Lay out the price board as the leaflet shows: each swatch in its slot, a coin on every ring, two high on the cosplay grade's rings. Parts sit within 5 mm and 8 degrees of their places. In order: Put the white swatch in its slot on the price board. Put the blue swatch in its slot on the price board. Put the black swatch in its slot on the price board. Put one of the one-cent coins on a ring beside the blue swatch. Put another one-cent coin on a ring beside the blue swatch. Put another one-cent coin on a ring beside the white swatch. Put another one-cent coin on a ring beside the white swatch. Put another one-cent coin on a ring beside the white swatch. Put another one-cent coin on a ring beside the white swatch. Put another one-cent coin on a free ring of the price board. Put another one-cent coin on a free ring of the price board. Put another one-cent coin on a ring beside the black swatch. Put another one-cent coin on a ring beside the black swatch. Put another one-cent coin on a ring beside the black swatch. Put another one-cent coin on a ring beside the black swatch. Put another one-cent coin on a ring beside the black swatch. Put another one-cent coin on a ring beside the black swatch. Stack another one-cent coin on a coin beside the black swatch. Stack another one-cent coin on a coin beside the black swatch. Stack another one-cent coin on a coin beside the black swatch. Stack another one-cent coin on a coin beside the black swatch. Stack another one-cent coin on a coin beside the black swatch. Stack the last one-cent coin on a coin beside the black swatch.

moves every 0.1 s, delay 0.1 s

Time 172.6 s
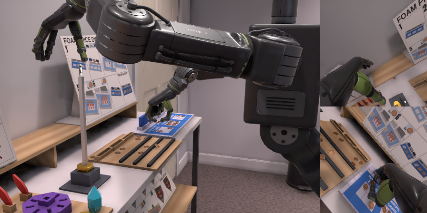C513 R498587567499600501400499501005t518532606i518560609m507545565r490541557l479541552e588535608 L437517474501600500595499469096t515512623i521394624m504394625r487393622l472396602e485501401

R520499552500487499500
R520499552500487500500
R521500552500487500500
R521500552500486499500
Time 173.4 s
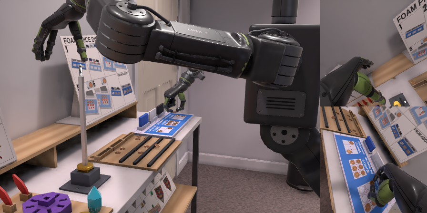C513 R515589613500600501407501463005t518532606i518560609m507545565r490541557l479541552e607521609 L437517474501600500595499469096t515512623i521394624m504394625r487393622l472396602e485501401

R502513503
R501508500501498499500
R501503499
hold
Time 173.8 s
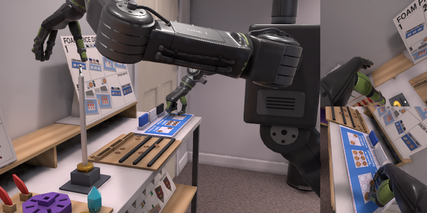C513 R517595617501600501410501457005t518532606i518560609m507545565r490541557l479541552e605523609 L437517474501600500595499469096t515512623i521394624m504394625r487393622l472396602e485501401

Rt499502499r500501500
hold
hold
hold
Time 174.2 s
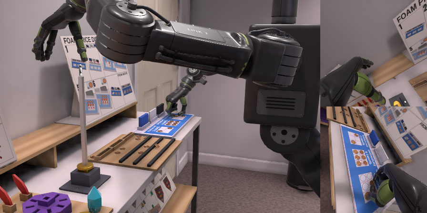C513 R517595617501600501410501456005t518532607i518560609m507545565r490542557l479541552e605524609 L437517474501600500595499469096t515512623i521394624m504394625r487393622l472396602e485501401

hold
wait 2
R500498498
hold
hold
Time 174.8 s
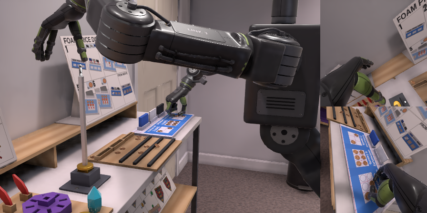C513 R517595617501600501410501456005t518532607i518560608m507545565r490542557l479541552e605524609 L437517474501600500595499469096t515512623i521394624m504394625r487393622l472396602e485501401

hold
R500501500500500501500t500501499i501497498
R499502500t500500499i500499500
R499501500t500498500i500502500
Rt500495500i499505500
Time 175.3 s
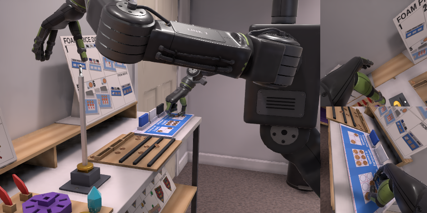C513 R516596617501600501410501456006t518531607i519560608m507545565r490542557l479541552e604524609 L437517474501600500595499469096t515512623i521394624m504394625r487393622l472396602e485501401

R501494499t499491501i498511499m500499502r500500502l500499502
R501490498500499500500t500494501i499509500m500499505r500500503
R500484496500497500500t499497500i499505500m500500506r500499504l500498505
R497481490500495500500t500500499i500501500m500500506r500500504
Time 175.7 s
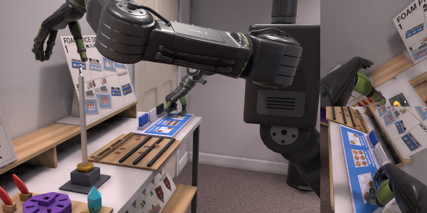C513 R516594617500600501410501456017t517524607i517569608m507544567r490542559l478540553e605524609 L437517474501600500595499469096t515512623i521394624m504394625r487393622l472396602e485501401

R492483473500493500500m499500504l500499504
R486488456500490500500m499500503r500500502
R484494447500488500500r500500502l501500502e486504502
R484498446500488500500m500500501e484508501
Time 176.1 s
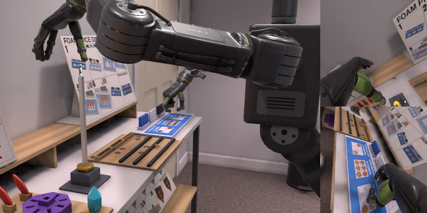C513 R513588606500600501416501446018t517524606i517570608m506544573r490542563l478539558e603524609 L437517474500600500595499469096t515512623i521394624m504394625r487393622l472396602e485501401

R483498446500489500500r500499501e480511501
R484500445500489500500r500499501
R483499445500488500500
R484499445500488500500r500499501
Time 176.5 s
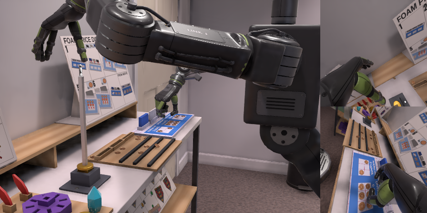C513 R506588583500600501426501433018t517524606i517570608m506544574r490541565l479539559e595528610 L437518474501600499595499469096t515512623i521394624m504394625r487393622l472396602e485501401

R484500446500489500500
R484500446500489500500
R484500446500488500500
R483500445500488500500
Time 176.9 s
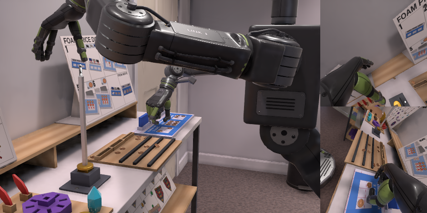C513 R499588560501600502439502421018t517524606i517570608m506544574r490540566l479539559e580535607 L437517474501600500595499469096t515512623i521394624m504394625r487393622l472396602e485501401

R483500446500489500500
R484500446500489500500e457510481
R485503447500488501500e457508478
R485506451500489501500
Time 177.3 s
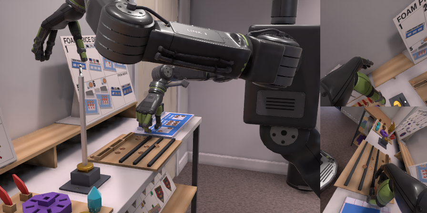C513 R492589536501600502454502411018t517524606i517570608m506544574r490540566l479539559e562541600 L437517474501600500595499469096t515512623i521394624m504394625r487393622l472396602e485501401

R490512467500492500500
R496514484499495500500
R500513495499497501500
R501509499
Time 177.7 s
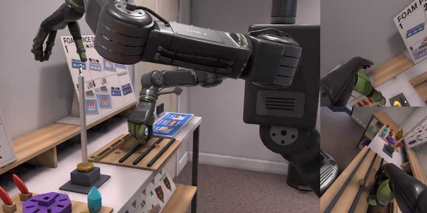C513 R487593521501600502466502406018t517524606i517570608m506544574r490540566l479539559e550545591 L436518474501600500595499469096t515512623i521394624m504394625r487393622l472396602e485501401

R501504500
R501500500500500500500
hold
hold
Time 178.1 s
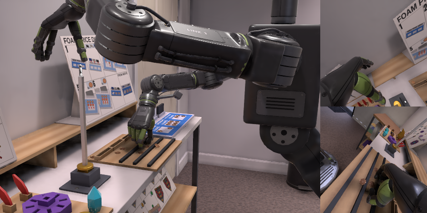C513 R487596521500600502467502406018t517524606i517570608m506544574r490540566l479539559e550547591 L437517474501600500595499469096t515512623i521394624m504394625r487393622l472396602e485501401

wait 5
R501500501
hold
hold
hold
R501501500t500505500i500495500
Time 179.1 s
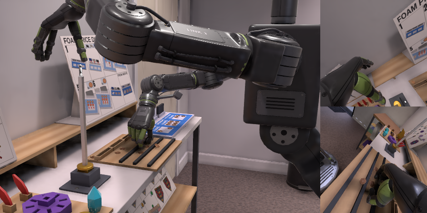C513 R487596521500600502467502406018t517524606i517570608m506544574r490540566l479539559e550547591 L437517474501600500595499469096t515512623i521394624m504394625r487393622l472396602e485501401

R502503501
R502503500i500495500
Rt500502500i500495500
Ri500495500
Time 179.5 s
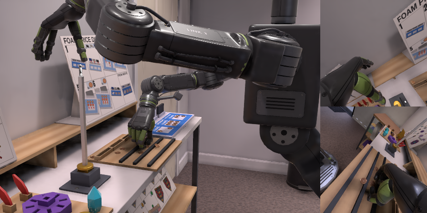C513 R487597521500600501467501406011t517528607i517565608m506544574r490540566l479539559e551547591 L437517474501600500595499469096t515512623i521394624m504394625r487393622l472396602e485501401

R501501501t500497500i501495500
Ri501495500
Ri501495501
Ri500496501
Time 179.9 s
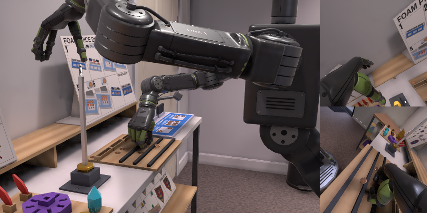C513 R487597521500600501467501406010t517526606i519560607m506544574r490540566l479539559e551547591 L437517474501600500595499469096t515512623i521394624m504394625r487393622l472396602e485501401

Ri500495501
Ri500495500
Ri501495500
R502501501t500501500i500499500
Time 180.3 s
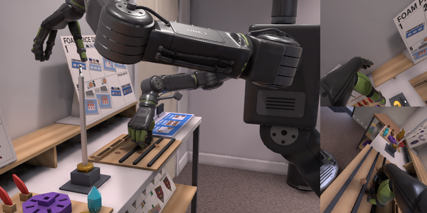C513 R487597521500600501467501406008t517526607i519555608m506543574r490540566l479539559e551547591 L437517474501600500595499469096t515512623i521394624m504394625r487393622l472396602e485501401

Rt500504499i500498499m500500499r500500499l500500499
R502501501t500505498i500497497m500500497r500500497l500500497
Ri501496498
R501497500t500503498m500500497r500500497
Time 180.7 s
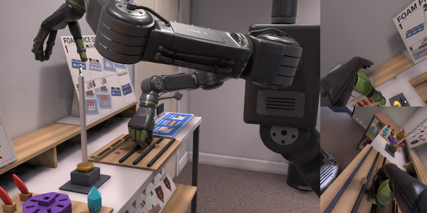C513 R487597521500600501467501406007t517528607i518556608m506544572r490540564l479539558e551547591 L437517474501600500595499469096t515512623i521394624m504394625r487393622l472396602e485501401

R501493500m500500497r500500497l501501498
R501487500t500501499i501495497m500500497l501501498
R501485500t500500499i500496497m500500497r500501498l500501498
R501489499
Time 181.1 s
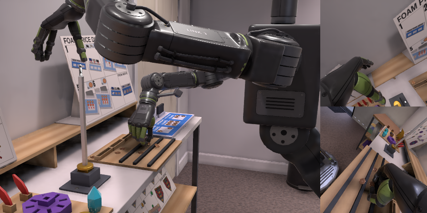C513 R487594521500600502467502406007t518528607i519557609m506544568r490540561l479540555e551546591 L437518474501600500595499469096t515512623i521394624m504394625r487393622l472396602e485501401

hold
hold
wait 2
R502493504500501500500
R505488510500503500500
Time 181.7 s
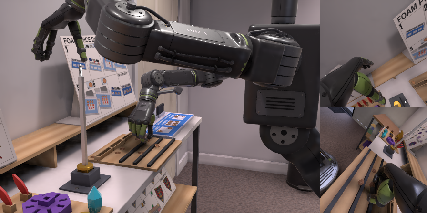C513 R487592521500600502467502406008t518527607i519556608m506544567r490541560l479540554e550545592 L437517474501600500595499469096t515512623i521394624m504394625r487393622l472396602e485501401

R511489527500507500500
R518494543500510500500
R521497551500512500500
R521498551500512500500
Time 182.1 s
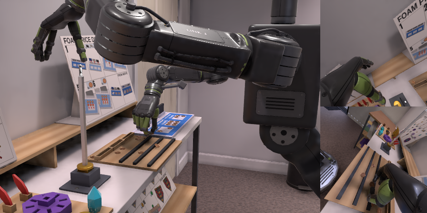C513 R491588532500600502458502409008t518527607i519556608m506544567r490541560l479540554e559542598 L437518474501600500595499469096t515512623i521394624m504394625r487393622l472396602e485501401

R521499551500512500500e545484518
R520499551500512500500e544481515
R520499550500511500500
R521499550500511500500
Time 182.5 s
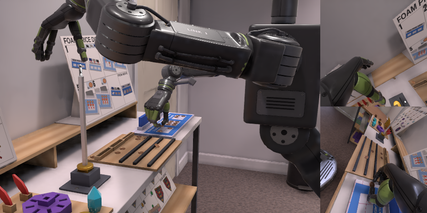C513 R500588555500600501442501419008t518527607i519556608m506544567r490541560l479540554e579535607 L437517474501600500595499469096t515512623i521394624m504394625r487393622l472396602e485501401

R521499551500512500500
R520499551500512500500
R520499551500512499500
R520499550501512499500
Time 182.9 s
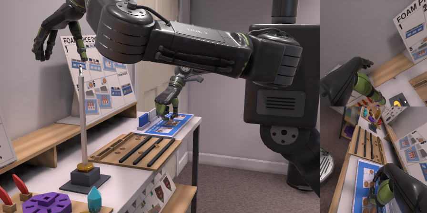C513 R508588577500600501429500430008t518527607i519556608m506544567r490541560l479540554e596528609 L437517474501600500595499469096t515512623i521394624m504394625r487393622l472396602e485501401

R520498550501512500500
R521499550500512500500
R521502550500512500500
R518506546501511500500
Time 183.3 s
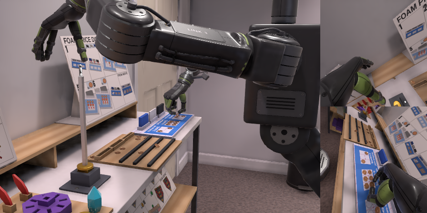C513 R517588600501600500417501444008t518527607i519556608m506544567r490541560l479540554e607521609 L437517474501600500595499469096t515512623i521394624m504394625r487393622l472396602e485501401

R513511531501509500500
R507514515500506500500
R503513504
R501508500501501500500
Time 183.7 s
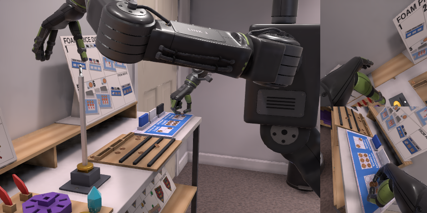C513 R522593614501600500410501456008t518527607i519556608m506544567r490541560l479540554e610519609 L437517474500600500595499469096t515512623i521394624m504394625r487393622l472396602e485501401

R500503499
hold
hold
hold
hold
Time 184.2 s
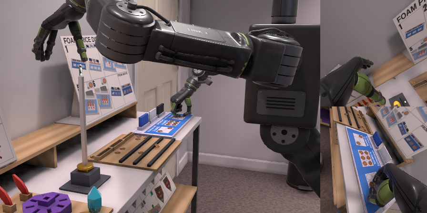C513 R522595615501600501410501456008t518527607i519556608m506544567r490541560l479540554e609520609 L437517474501600500595499469096t515512623i521394624m504394625r487393622l472396602e485501401

hold
R501499498
hold
R501499499
hold
hold
hold
R500498498
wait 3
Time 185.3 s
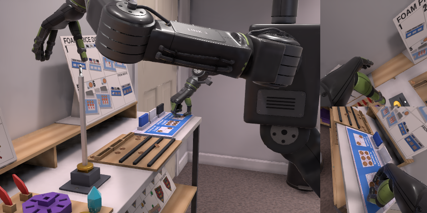C513 R522595614501600501410501456008t518527607i519556608m506544567r490541560l479540554e609520609 L437517474501600500595499469096t515512623i521394624m504394625r487393622l472396602e485501401

R499499500i500498499
R498500500t499500500i500499500
R499500500t500498500i500502500
R500498499t500495500i500505500
R501495499t499493500i498513500m500500502r500500502l500500501
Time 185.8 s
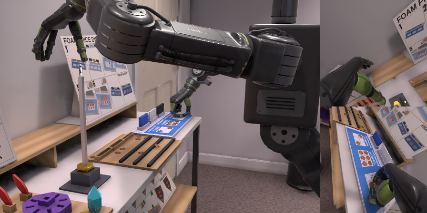C513 R521595615501600501410501456008t517527607i519556608m506544567r490541560l479540554e609520609 L437517474501600500595499469096t515512623i521394624m504394625r487393622l472396602e485501401

R500490498500499500500t499497500l500499502
R499484496500498500500t500502500m500500505r500499503l500499504
R498481491500496500500m500500505r500499503
R492483476500494500500r500500502
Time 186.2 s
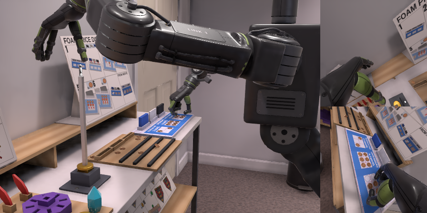C513 R521592614501600501411501455019t517522607i517569608m506544570r490540562l478539556e609519609 L437517474501600500595499469096t515512623i521394624m504394625r487393622l472396602e485501401

R486488461500492500500m500500502r500500502l501500502
R484494452500490500500m500500501r500500502
R483497450500490500500m500500501
R482499451500491500500e481513502
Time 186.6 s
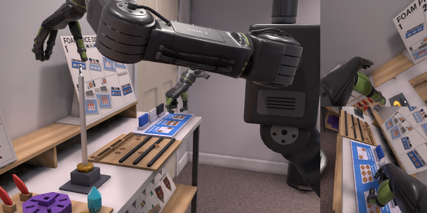C513 R516587600501600501417501445017t517525607i517569608m506543574r490540565l479539559e607521609 L437517474501600500595499469096t515512623i521394624m504394625r487393622l472396602e485501401

R483500451500491500500e477513502
R483500450500490500500e474515501
R483499450499490500500e472516500
R483499451499491500500
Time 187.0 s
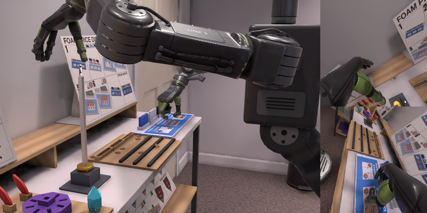C513 R509588579501600501425502434017t517525606i517569608m506543574r490540566l479539560e597527610 L437518474501600499595499469096t515512623i521394624m504394625r487393622l472396602e485501401

R483500451500491500500
R483500451500490500500
R483499451500490500500
R483499451500491501500
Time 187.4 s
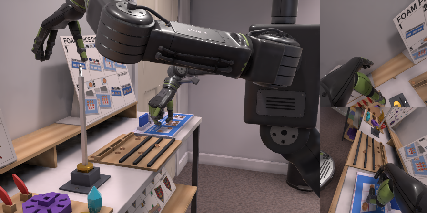C513 R501588557501600501435501424017t517525606i517569608m506543574r490540566l479539560e582534608 L437517474501600500595499469096t515512623i521394624m504394625r487393622l472396602e485501401

R483499451500491501500
R483500451500490500500
R483500451500490500500e457509480
R483500452500491500500
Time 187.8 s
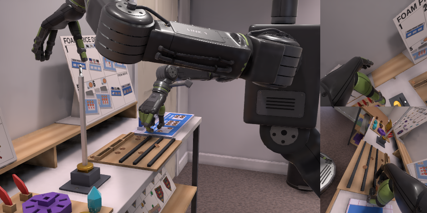C513 R494588536501600501447502415017t517525606i517569608m506543574r490540566l479539560e565541601 L437517474501600500595499469096t515512623i521394624m504394625r487393622l472396602e485501401

R483500452500491501500
R484503452500491501500
R486507456500491500500
R490511470499493500500
